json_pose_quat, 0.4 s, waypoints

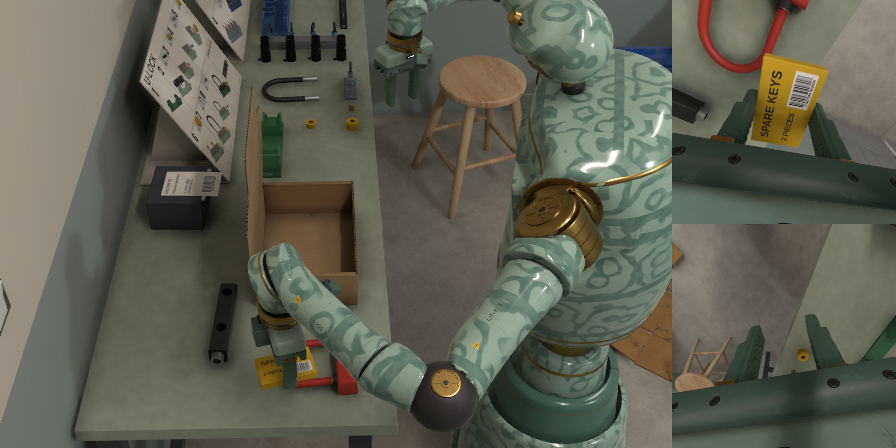R 401 -281 1033, 0 0 -100, 71 71 0, 45. L 460 399 956, 0 0 -100, -50 87 0, 53. Base. Camera 160 1243 2058, 18 -72 -67, -97 -24 -1
{"right": {"position": [0.401, -0.281, 1.033], "rotation": [0.001, 0.383, 0.924, 0.002], "gripper": 0.045}, "left": {"position": [0.460, 0.399, 0.956], "rotation": [0.002, -0.259, 0.966, -0.002], "gripper": 0.053}, "base": [0.000, 0.000, 0.000]}

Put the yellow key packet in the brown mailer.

{"left": {"rotation": [0.001, -0.259, 0.966, -0.001], "gripper": 0.044}, "base": [-0.006, -0.084, 0.184]}
